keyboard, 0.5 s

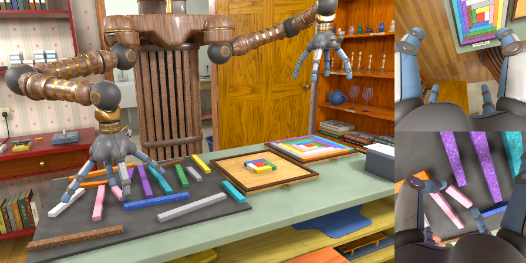R -255 387 764, 0 100 0, 55 0 -83, 93, tips 0 -56 179, 146 0 158, 0 56 179, -145 0 158. L 533 121 1233, 0 100 0, -59 0 -81, 195, tips 0 110 179, 110 0 179, 0 -110 179, -110 0 179. Camera 418, -1 27 96, 100 4 0

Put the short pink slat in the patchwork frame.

R> f4 x1
